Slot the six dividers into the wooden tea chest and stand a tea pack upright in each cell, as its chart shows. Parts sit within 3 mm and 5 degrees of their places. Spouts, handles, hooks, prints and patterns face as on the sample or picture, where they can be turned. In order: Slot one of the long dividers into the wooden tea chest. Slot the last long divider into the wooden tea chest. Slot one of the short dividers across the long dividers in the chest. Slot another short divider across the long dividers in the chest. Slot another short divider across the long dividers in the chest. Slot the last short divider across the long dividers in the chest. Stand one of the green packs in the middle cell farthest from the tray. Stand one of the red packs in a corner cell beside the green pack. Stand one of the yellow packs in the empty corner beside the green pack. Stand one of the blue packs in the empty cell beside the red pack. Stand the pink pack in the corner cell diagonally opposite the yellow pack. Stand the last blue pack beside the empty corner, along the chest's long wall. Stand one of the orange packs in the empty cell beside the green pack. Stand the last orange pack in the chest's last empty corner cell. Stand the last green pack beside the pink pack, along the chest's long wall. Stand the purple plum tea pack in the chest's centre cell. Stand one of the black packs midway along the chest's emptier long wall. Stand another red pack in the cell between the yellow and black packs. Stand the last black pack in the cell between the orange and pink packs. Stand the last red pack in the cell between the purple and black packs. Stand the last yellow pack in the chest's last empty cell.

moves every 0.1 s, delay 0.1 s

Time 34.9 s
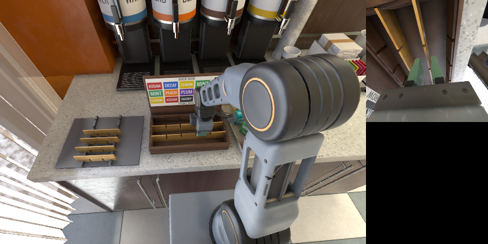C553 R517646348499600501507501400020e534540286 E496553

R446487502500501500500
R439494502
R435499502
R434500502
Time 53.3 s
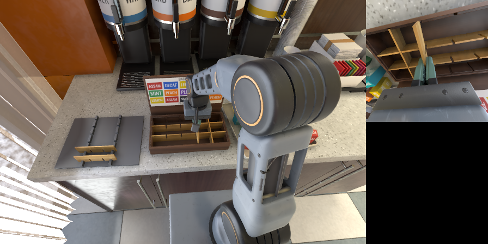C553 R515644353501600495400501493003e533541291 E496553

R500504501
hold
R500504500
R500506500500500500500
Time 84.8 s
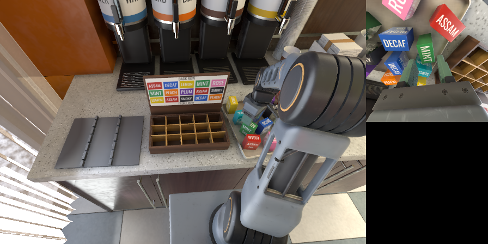C553 R569640357500600501425500434044e549541290 E496553

hold
R500501500
R500508500
R500515499
R500520499
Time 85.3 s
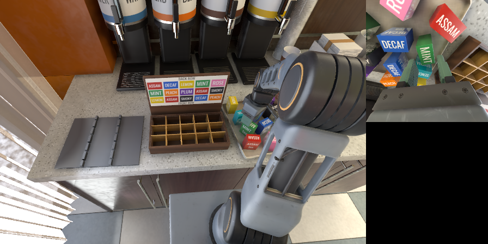C553 R569644357500600500424500434044e549542292 E496553

R500520500500500500486
R500515500
R500508500
hold
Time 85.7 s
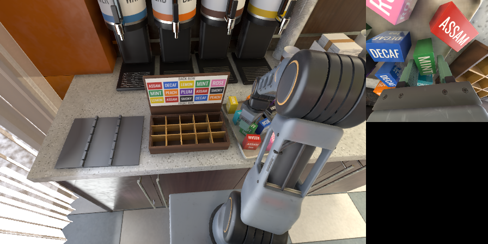C553 R569650357500600500424500434037e550544295 E496553

hold
hold
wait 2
R500492501
R500483500
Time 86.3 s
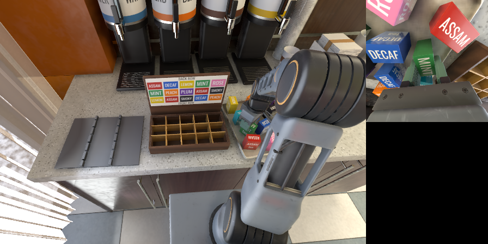C553 R569649357500600500424500435032e550543295 E496553

R500468500
R499457500
R495455500500501500500
R487463499500505500500
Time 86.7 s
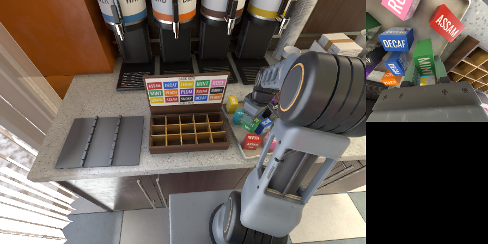C553 R568635357500600501424500435032e548540286 E496553

R470473498500515500500
R452481497500526500500
R442490496500537500500
R440497495500545500500
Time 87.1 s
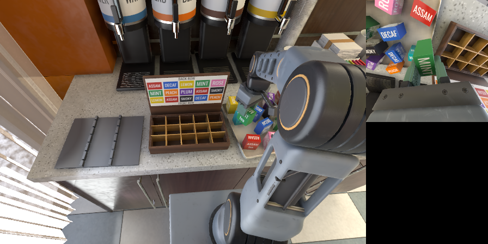C553 R554625356500600501410501457032e542538279 E496553

R441500496500550501500
R440501496500551501500
R440501496500550501500
R440501496500550501500
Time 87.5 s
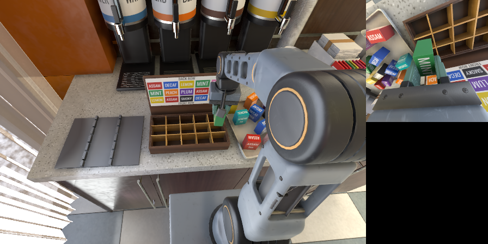C553 R529624354501600501403501525032e538537278 E496553

R440501496500551501500
R440501496501550501500
R440501496501549501500
R439502496500548501500
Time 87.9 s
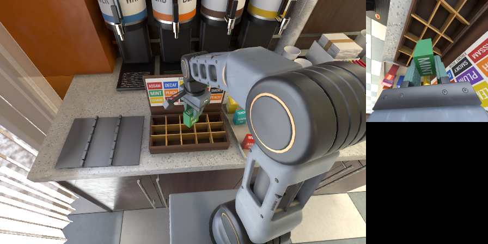C553 R504624352501600501443500582032e532538281 E496553

R441506497500540501500
R447510497500529500500
R463513498500516500500
R480514499500507501500
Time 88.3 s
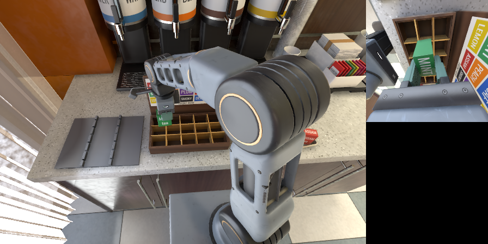C553 R482627351501600501491500600032e524542287 E496553

R493509500
R498504500
hold
hold
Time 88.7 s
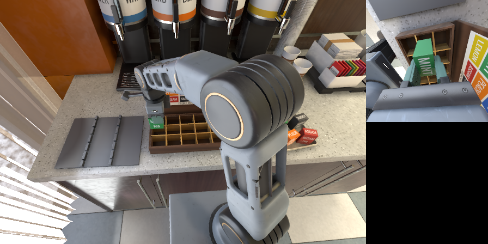C553 R478630351500600501494499600032e523542288 E496553

R502507500
R502516499
R502525499
R502529499500500499500
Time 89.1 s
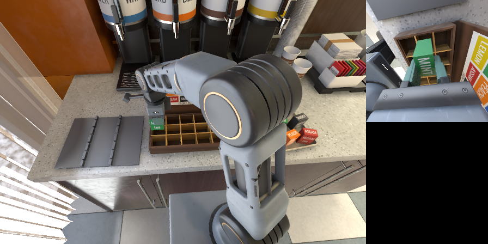C553 R479636350500600501494499600032e521543290 E496553

R501530500
R500529500
R500522500
R500514500500500500506
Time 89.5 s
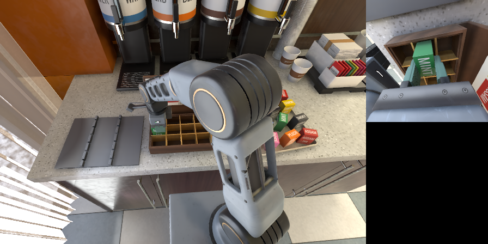C553 R479647350501600501494500600032e518546295 E496553

R501507500
hold
hold
hold
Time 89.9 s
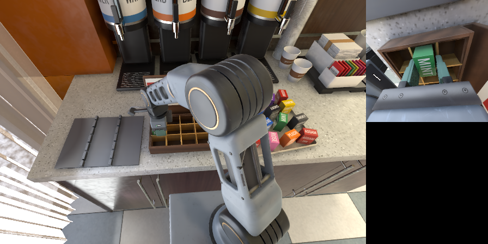C553 R479649350501600500494500600038e518547296 E496553

hold
R500493500
R500486500500500500505
R504478499
R512474498
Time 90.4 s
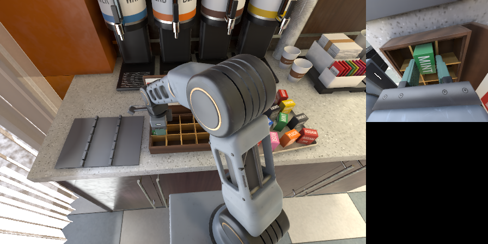C553 R479646350501600501494500600038e519545293 E496553

R528476496
R544482494500501500500
R556490493500503500500
R560496493500503500500
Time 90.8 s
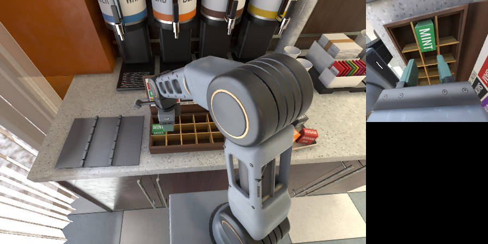C553 R493637348501600501495499600043e529540285 E496553

R563499492500503500500
R564500492500503500500
R563500492500504500500
R562501492499504499500
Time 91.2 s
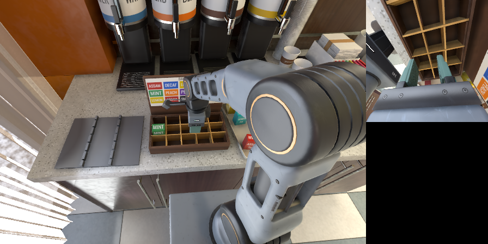C553 R519636345500600501499499600043e537537277 E496553

R563501492499503499500
R563500492500503500500
R563500492500503500500
R562501492500503499500
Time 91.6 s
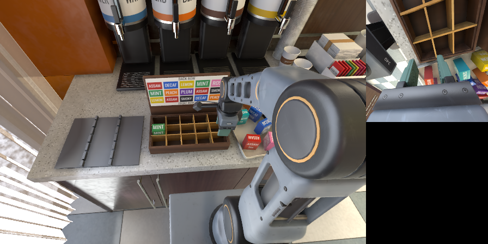C553 R545636342499600501504499600043e542536272 E496553

R557504493500502499500
R549507494500502499500
R533509496
R519510499
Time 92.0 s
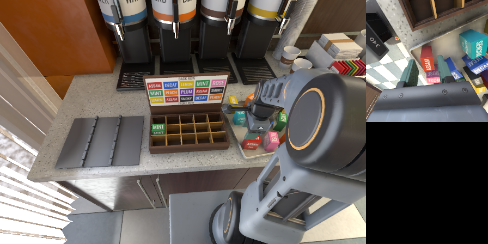C553 R566638339500600501508499600043e545537275 E496553

R508507500
hold
R500500500
hold
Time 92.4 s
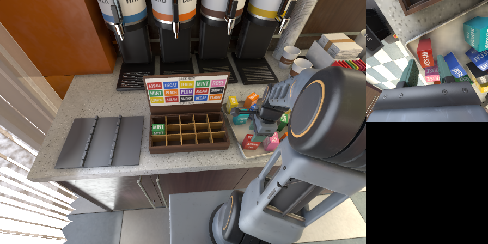C553 R570640339500600501508499600043e546537276 E496553

R500501500
R502508499
R504515498
R504520498
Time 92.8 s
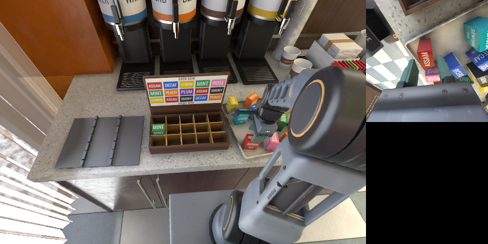C553 R570642338500600501508499600043e547538278 E496553

R502520499500501500487
R500515500
R500508500500500500500
hold
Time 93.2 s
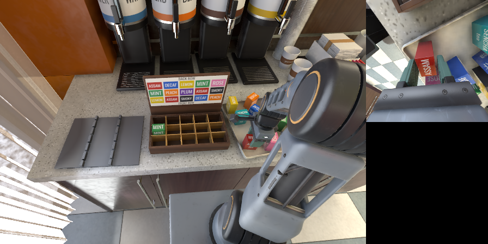C553 R571649338500600500508500600043e549539282 E496553

hold
hold
hold
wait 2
R500493500
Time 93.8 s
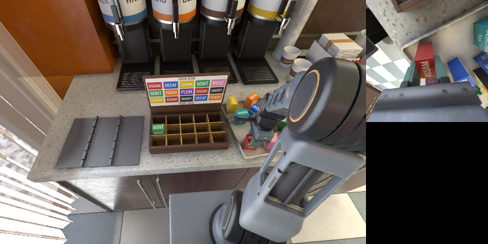C553 R571650338500600500508500600032e549539283 E496553

R500483500
R500469500
R499459500
R496457501500499500500
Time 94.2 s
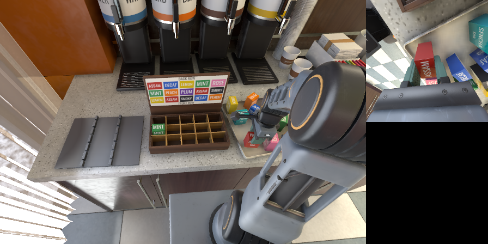C553 R571641338500600501508499600032e545537275 E496553

R489462503500495500500
R473472507499484500500
R459481511499473500500
R453490513500462500500
